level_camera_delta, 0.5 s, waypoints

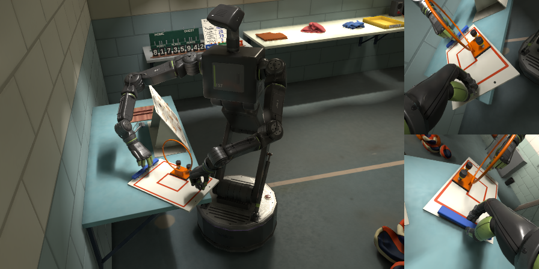R -335 979 1377, -4 100 4, 80 5 -60, 15, tips 14 31 124, 23 61 125, 6 62 125, -10 43 56, -22 41 51. L -56 971 1188, 3 100 -4, 84 -5 -54, 0, tips 15 -43 124, 24 -51 125, 7 -52 125, -10 -41 60, -22 -40 55. Base. Camera 1724, -3 51 86, 100 6 0

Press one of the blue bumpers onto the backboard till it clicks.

R501498500500500500485t504527489i498484494m499488494r500500500l501499501 L500500500500500500501t500498499i500502500m500501499r500500500l500500500
